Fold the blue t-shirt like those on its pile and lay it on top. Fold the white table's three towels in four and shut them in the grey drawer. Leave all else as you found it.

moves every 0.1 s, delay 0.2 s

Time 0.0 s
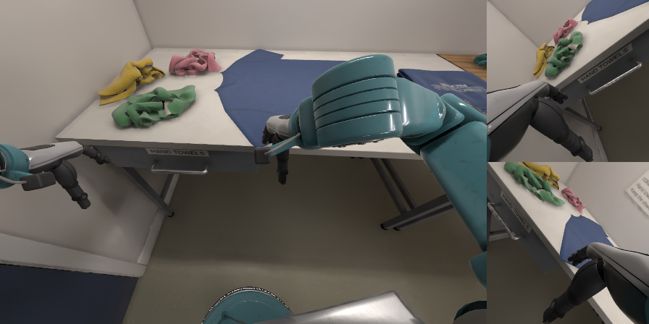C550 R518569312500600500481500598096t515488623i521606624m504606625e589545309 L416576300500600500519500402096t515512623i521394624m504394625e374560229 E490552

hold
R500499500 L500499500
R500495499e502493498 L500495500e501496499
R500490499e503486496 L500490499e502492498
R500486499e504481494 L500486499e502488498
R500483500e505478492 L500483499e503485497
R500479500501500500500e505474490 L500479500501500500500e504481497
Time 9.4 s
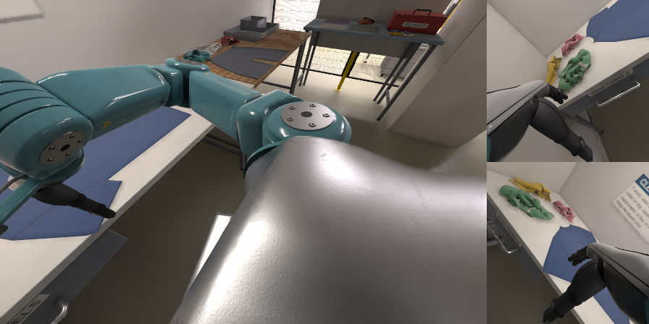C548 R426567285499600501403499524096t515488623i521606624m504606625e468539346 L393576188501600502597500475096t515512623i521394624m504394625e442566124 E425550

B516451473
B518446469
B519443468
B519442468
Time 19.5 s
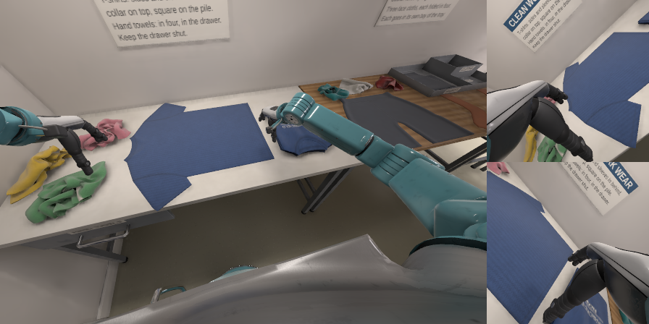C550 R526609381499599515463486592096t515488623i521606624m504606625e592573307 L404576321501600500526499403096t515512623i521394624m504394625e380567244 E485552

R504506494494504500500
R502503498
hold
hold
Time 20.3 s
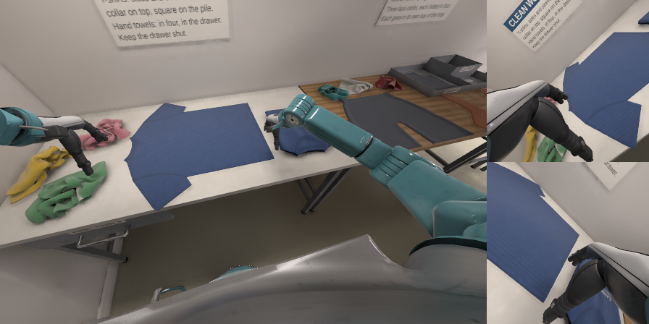C550 R529614377500600500474500596096t515488623i521605624m504606625e592574306 L404577321501600500526499403096t515512623i521395624m504394625e380567243 E485552

R501517501t500513500i500488500m500488500 L509542500t500487500i500512500m500512500
R502516502t500512500i500489500m500488500 L509542500t500488500i500511500m500512500
R502517502t500512500i500489500m500488500 L508542500t500488500i500511500m500512500
R501517502t500507500i500495500m500495500 L508542500500500501500t500493500i500505500m500505500
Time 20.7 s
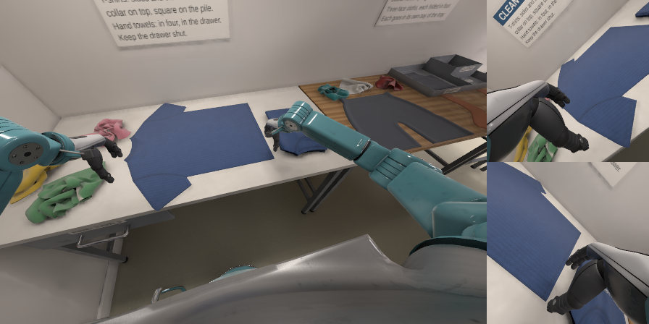C550 R530620377500600500474500596078t515500624i521592626m504594625e592575306 L407590321501600500526499403078t515499624i521408626m504406625e382574238 E485552

R501517502t500505500i500496500m500495500 L509542500t500495500i500504500m500505500
R502516502t500503500m500499500 L509542500t500497500i500502500m500501500
R502517501t500511499i500492499m500496499 L509542499t500489499i500508499m500505499
R502517501t500501500i500499500m500499500 L508542499t500499500i500502500m500501500
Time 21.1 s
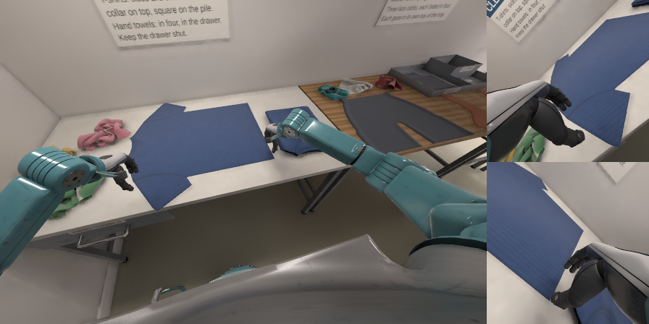C550 R530627378500600500474500596054t515513624i521581626m504583625e591577305 L411610321501600499526499403054t515487624i521419626m504417625e386581234 E485552

R501516502t500508499i500494499m500496499 L508542500i500499500m500501500
R501515502t500495500i500503500m500499500 L508541500
R501513501 L507533500501500501500i500498500
R501510500m500501501 L505524500
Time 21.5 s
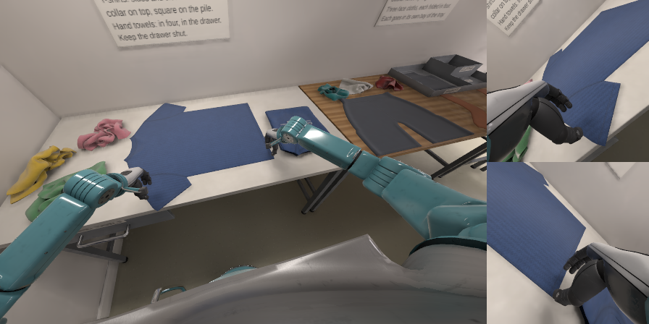C550 R531634379500600500474500596045t515518624i521577625m504580625e589579304 L414626321501600499526499403045t515482624i521423625m504421625e391587231 E485552

R501505501 L503513499t500501500
hold
R500500500
hold
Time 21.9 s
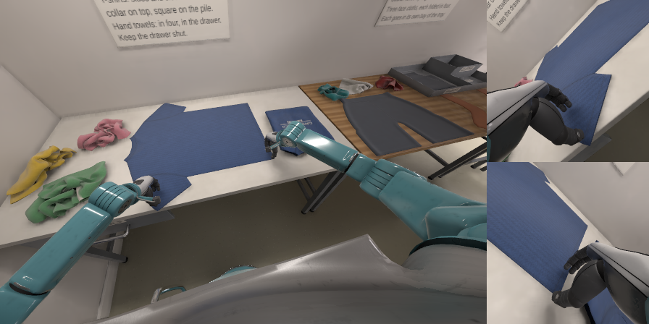C550 R532639379500600500474500596050t515515624i521579625m504579625e588581303 L417639321500600500526500403050t515485624i521421625m504420625e395591230 E485552

R500500500500500499500
hold
hold
R500507500 L499506502
R500513501 L498513503
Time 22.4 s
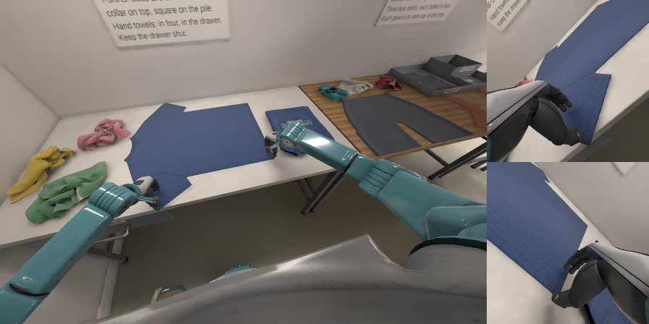C550 R532639379500600500474500596050t515514624i521579625m504580626e588581303 L417639321500600500526500403050t515486624i521421625m504420625e395591230 E485552

R500514501 L498514502
R500511501 L499511501
R500509500 L500509500
R500507500 L500507500
